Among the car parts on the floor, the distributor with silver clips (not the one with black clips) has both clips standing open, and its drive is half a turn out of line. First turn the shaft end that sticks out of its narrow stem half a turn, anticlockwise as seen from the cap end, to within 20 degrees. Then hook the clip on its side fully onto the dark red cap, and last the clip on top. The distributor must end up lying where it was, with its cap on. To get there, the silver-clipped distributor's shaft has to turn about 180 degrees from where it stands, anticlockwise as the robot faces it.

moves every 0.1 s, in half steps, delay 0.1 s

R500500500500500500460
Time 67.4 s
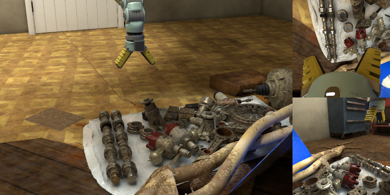C522 R487607597500600499595500532087e474546635

R517506483500494496460
R543514454500486489460
R564520431501480485460
R571522422503478484460
R575520421503476484462
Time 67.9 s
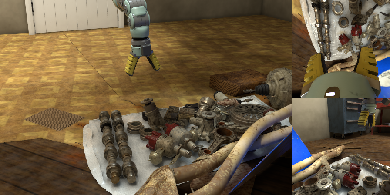C522 R498611585509600501590491543066e477552622

R576522425502476482500
R575522425502476482500
R573522426502476482500
R572522424500478483500
R573522422500478483500
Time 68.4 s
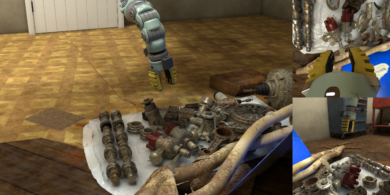C522 R518617566524597507576477560037e490557600

R568520430500480483500e572504424
R557516440499482485500e567500434
R545514449500486487500e559492440
R535512461499488492500
R519504478
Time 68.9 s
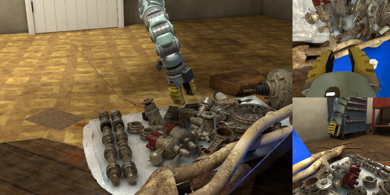C522 R533621552534593513562467571037e506556582

R504502494500498500500
hold
hold
hold
R501506497e499510503
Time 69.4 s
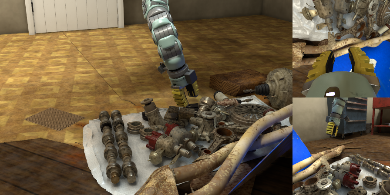C522 R533622551534593513562467572037e507555581

R501518497e499522503
R499532498e496534501
R499544503e501536497
R499548498e502538495
R499554498e501546497
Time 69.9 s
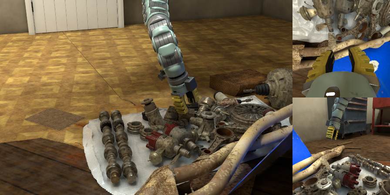C522 R533630551534593513562467572037e507563580

R502552499e501552502
R499548503e501548502
R498542501e501540502
R498542501e498544501
R502546499e501548502
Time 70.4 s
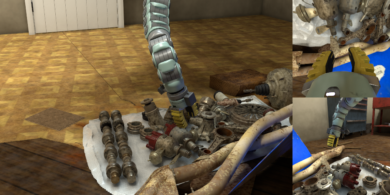C522 R533643551534593513562467571037e507575580

R502548499e501550502
R500548500e501550502
R500548500e501550502
R500550500e501548502
R500548500e501548502
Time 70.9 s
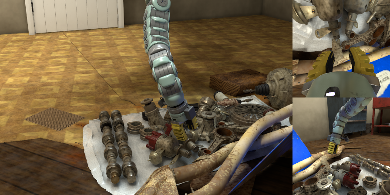C522 R533655551534593513562467571037e508587580

R500546500e499550503
R500548500e501548502
R498548501e499550503
R500540500e498550505
R500530500e495544508
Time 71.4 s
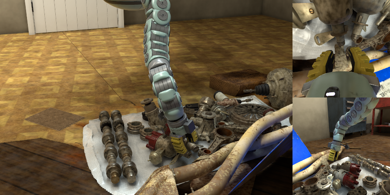C522 R533667551534593513562467571037e507600581

R500518500e497526503
Re500508500
R500500496e497496497
Re492498496
R500502500
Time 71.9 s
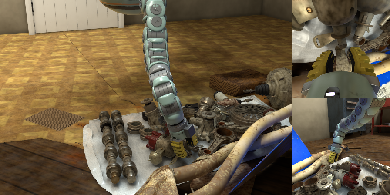C522 R533670551534593514562467571037e508604581

Re488496496
R498490490e481496494
R497500497e476504498
Re474506499
Re474506499
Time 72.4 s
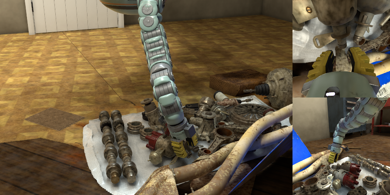C522 R533669551534593513562468572037e510602581

R498502501e474506499
Re476506498
hold
hold
R505514502501500497500
R511526507505500496500
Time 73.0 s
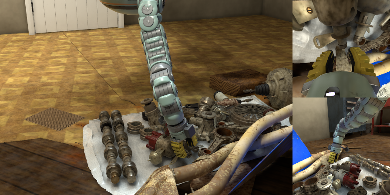C522 R533669551534593513562468572037e510602580

R513534512507500495500e490488467
R511532513505498496500e499486462
R508526505501500497500
R505512496498502501500
hold
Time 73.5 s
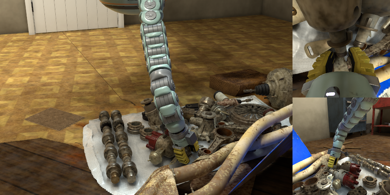C522 R535676553537592516560463571037e510599572

hold
R499502503
hold
hold
hold
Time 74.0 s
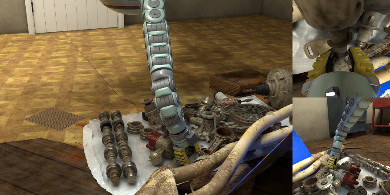C522 R536677553536592516561464571037e510599572

hold
R498500501500502500500
R497502499
hold
R500500500
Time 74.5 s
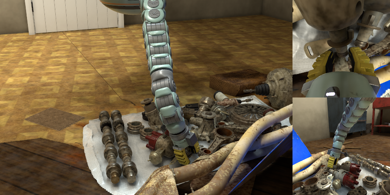C522 R535677553536592515561464570037e510599572

hold
hold
R493500494500508500500e500510511
R488502490502516499500e496504506
R485502488501520502500e491504503
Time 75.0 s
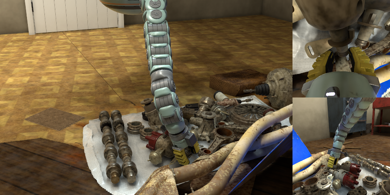C522 R535677552537592514564463568037e510599573

R484502487500518500495e488506507
R490502491500512500500e492510514
R499502498500506500500e499512513
R503502503e500506511
Re500502504
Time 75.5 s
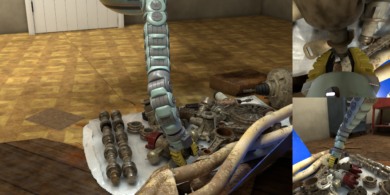C522 R533677550538592511571463560034e508602575

hold
R500500500500500500482
hold
hold
R498500501
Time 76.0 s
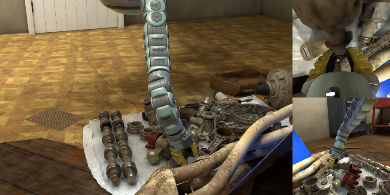C522 R534677551539592510571463560025e508602576

hold
hold
hold
hold
R500502500494500507490
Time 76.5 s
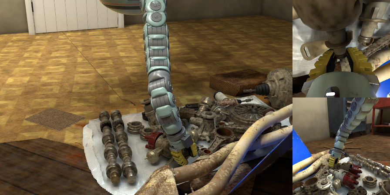C522 R534677551539592511571463560024e508602576

R498502501490500512500
R498502501485500516500
R498502501484498519500
R498502501481498524500
R498502501478500527500
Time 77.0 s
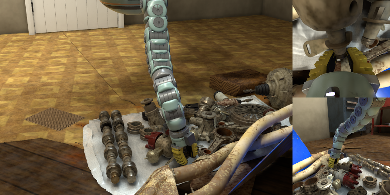C522 R534677550527596501574479563024e510607585

R496502501476500526500
R496502501477500525500
R496504501477500525500
R496504501478498527500e517508528
R496502501478498527500
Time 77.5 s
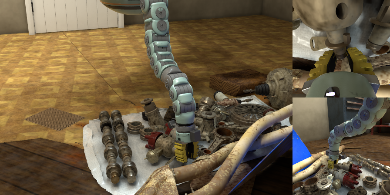C522 R534677550502598480576511564024e516611597

R496502501478500527500
R496502500478500527500
R496502500478500527500
R496500500477500525512
R496500501483498517500
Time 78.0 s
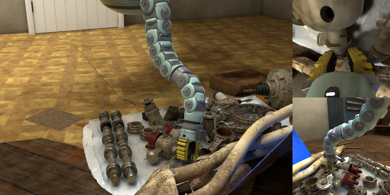C522 R534677550480590461570541559024e523612602

hold
hold
hold
hold
R500500500502500499500
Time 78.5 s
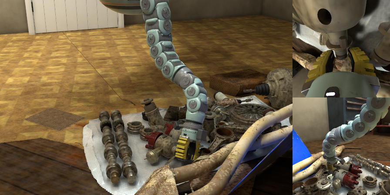C522 R533677551478588458568545558034e524613603

R502500499508500493500
R502500499517500483500
R500500500521500475500
R498500501522500473500
R500500500522500473500
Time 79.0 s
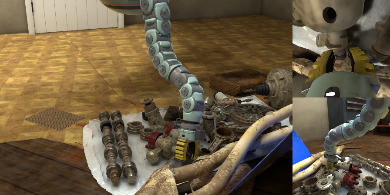C522 R533677551491595470573527563034e519612600

R502500499522500473500
R502500499522500473500
R503500501523500475500
R502500499523500475500
R502498499522500473500
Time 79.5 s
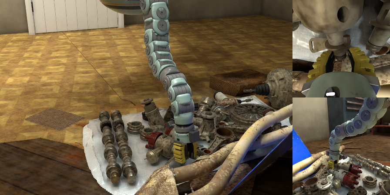C522 R534678551513598489576497565034e514609592

R500500500524502472500
R501500502523500475500
R500500500519500478500
R500500500516500481500
R499498498515502482500
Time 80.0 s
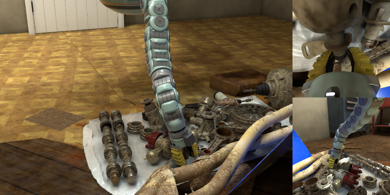C522 R534678551534594506573470562034e509605581

R501498502510500488500
hold
R501498502502500499500
R501500502502500499481
hold
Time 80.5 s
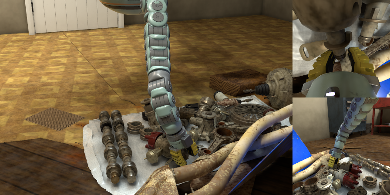C522 R533677551539591511571463560034e508602576

hold
hold
hold
hold
hold
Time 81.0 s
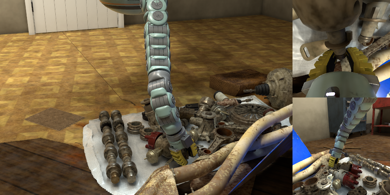C522 R533677550539591511571463560024e508601575

R501502502496500506500
R501502502490500512490
R501502502487500516500
R499502503484500519500
R498502501481500524500
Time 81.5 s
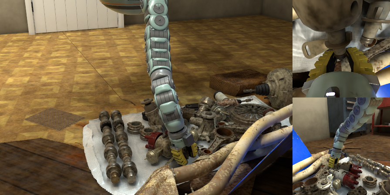C522 R533677550530595503574475563024e510606584

R498502501477500525500
R498502501477500525500
R498502501477500525500
R498502501478500527500
R498502501478500527500
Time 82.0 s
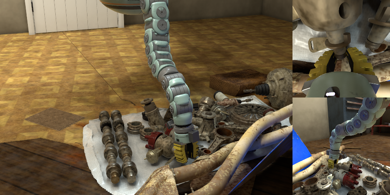C522 R534677550508598484576504565024e515610594

R496502501478500527500
R496502500476500526500
R496502500476500526500
R496500500477500525500
R496500500477500525500
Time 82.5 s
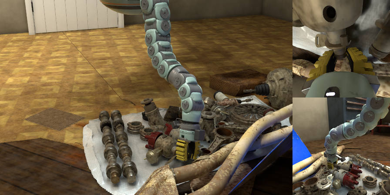C522 R534677550487593467572532561024e519612600

R497500499484500521500
R498500501
R498500501499498503500
hold
hold
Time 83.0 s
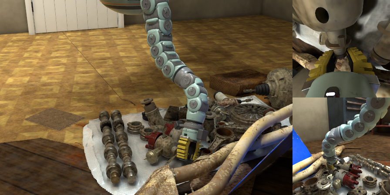C522 R534677550478588458568545558024e524613603

hold
hold
R496502501
hold
hold
R496502501500500500511
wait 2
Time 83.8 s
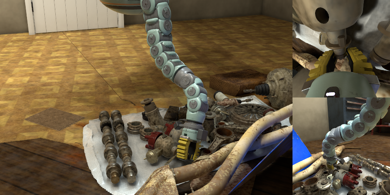C522 R534677550478588458568545558024e523613603

hold
hold
hold
R502500499504500499500
R502500499511500489500
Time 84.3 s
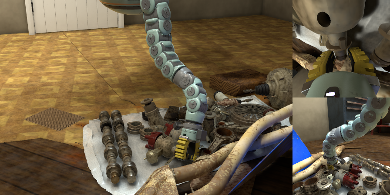C522 R533678551478588459568544558035e523613603

R500500500518500480500
R497500499521500475500
R497500499522500473500
R502500499522500473500
R504500500522500473500
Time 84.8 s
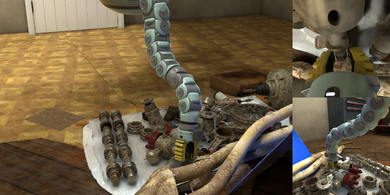C522 R533678551496597475575519564035e517611598

R504500500522500473500
R502500499522500473500
R499498498522500473500
R499498498523500475500
R499500503523500475500
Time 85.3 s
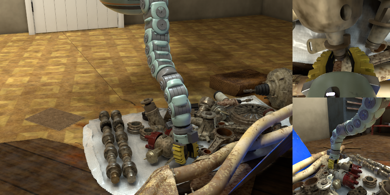C522 R533678550517598492576492565035e513609591

R503500501523500475500
R501500502519502478500
R502500499516502481500
R500498500513500484500
R500496500509500490500
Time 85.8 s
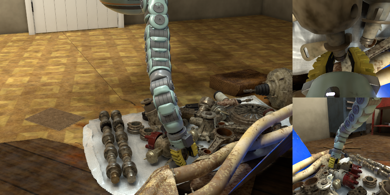C522 R533678551537592509572465561035e509603577

hold
hold
R501502504500500500481
R501502504
hold
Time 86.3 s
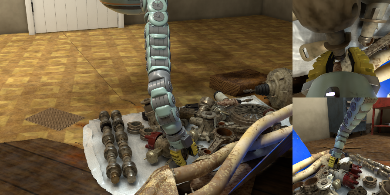C522 R533677551539592510571463560035e508602576

hold
hold
hold
hold
hold
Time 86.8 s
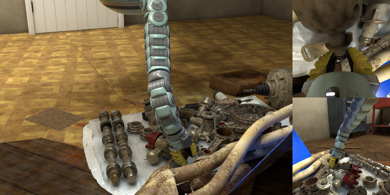C522 R533677551539592510571463560024e508602576

hold
R502502499496500506500
R500502500490500512490
R500500500485500518500
R500500500482500521500
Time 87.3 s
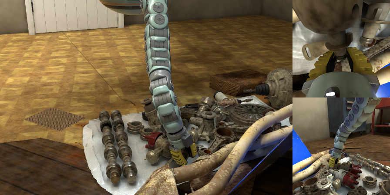C522 R533677551532595505573472562024e509606582

R500500500479500525500
R500502500477500525500
R500502500477500525500
R499502498477500525500
R497502499477500525500e513508529
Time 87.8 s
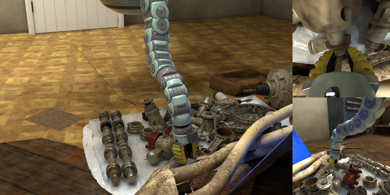C522 R533677551511599487576500565024e514610593

R497500499478500527500
R497500499476500528500
R497500499476498526500
R497500499477498525500
R497500499478500527500
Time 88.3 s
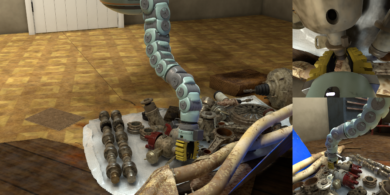C522 R533677551489594467573530562024e519611600

R497500499480500527500
R497500499487498518500
R497500499494498507500
hold
R497500499500500500500
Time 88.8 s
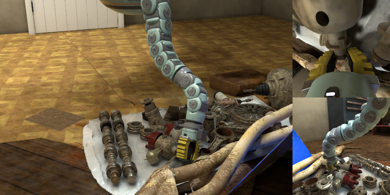C522 R533677551478588458568545558024e523612602

hold
R497500499500500500512
hold
hold
hold
R500500500502500499500
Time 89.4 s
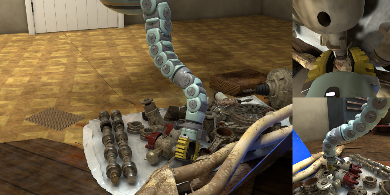C522 R533677550478588458568545558035e523612602

R503502501510500492500
R503502501516500481500
R500500500521500475500
R497500499523500475500
R499500498522500473500
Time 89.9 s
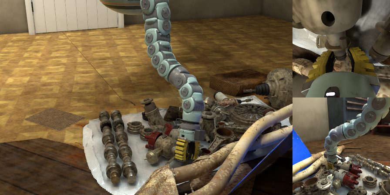C522 R533678551491595470573526563035e518611599

R502500499522500473500
R503500501522500473500
R503500501523500475500
R500500500523500475500
R500498500521500475500
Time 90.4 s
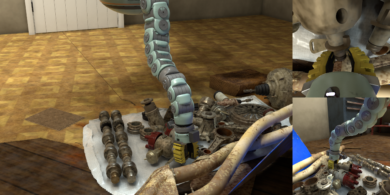C522 R533678551511599487576500565035e513609593

R500498500513500482500
hold
R501502504502500499500
R501502504503500501481
hold
